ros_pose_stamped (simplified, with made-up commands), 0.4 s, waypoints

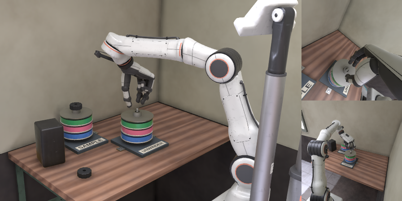R 604 26 198, 0 0 -100, 7 -100 0, 44, tips 22 35 176, 34 100 178, 8 100 177, -14 59 82, -31 58 74. Base. Camera -502 1082 757, 65 -68 -34, -71 -70 2
pose: {position: {x: 0.6044, y: 0.0258, z: 0.1975}, orientation: {x: -0.999, y: -0.034, z: -0.001, w: 0.001}}
gripper: {position: 0.0441}
thumb: {thumb_x: 0.0216, thumb_y: 0.0346, thumb_z: 0.1761}
index: {index_x: 0.0337, index_y: 0.0999, index_z: 0.1776}
middle: {middle_x: 0.0082, middle_y: 0.1002, middle_z: 0.1772}
ring: {ring_x: -0.0142, ring_y: 0.0591, ring_z: 0.0818}
little: {little_x: -0.0307, little_y: 0.0578, little_z: 0.0742}
base: {forward: 0.0000, left: 0.0000, turn_left: 0.000}

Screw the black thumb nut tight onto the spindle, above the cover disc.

pose: {position: {x: 0.6121, y: 0.1030, z: 0.2045}, orientation: {x: -1.000, y: -0.027, z: -0.001, w: 0.000}}
gripper: {position: 0.0616}
thumb: {thumb_x: 0.0216, thumb_y: 0.0247, thumb_z: 0.1770}
index: {index_x: 0.0337, index_y: 0.1075, index_z: 0.1776}
middle: {middle_x: 0.0092, middle_y: 0.1077, middle_z: 0.1782}
ring: {ring_x: -0.0141, ring_y: 0.0576, ring_z: 0.0889}
little: {little_x: -0.0308, little_y: 0.0567, little_z: 0.0816}
